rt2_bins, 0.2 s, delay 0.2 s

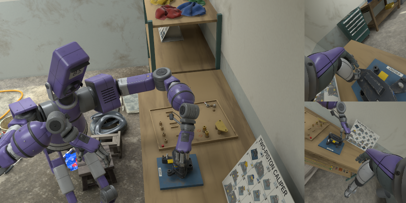R 481 -54 1089, 0 1 -100, 67 74 1, 96, tips 15 -12 123, 21 106 124, 4 106 125, -13 107 122. L 581 301 947, 4 -4 -100, -65 76 -6, 17, tips 16 -31 124, 24 -63 125, 6 -64 125, -11 -42 57. Base. Camera 1479 -371 2014, -71 43 -55, 56 83 -7

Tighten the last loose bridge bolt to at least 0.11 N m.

0 128 128 128 128 128 128 0 128 128 128 128 128 128 128 128 128 128 128 128 127 127 128 128 128 182 197 128 128 128 128 129 128 128 128 128 128 129 129 128 128 128
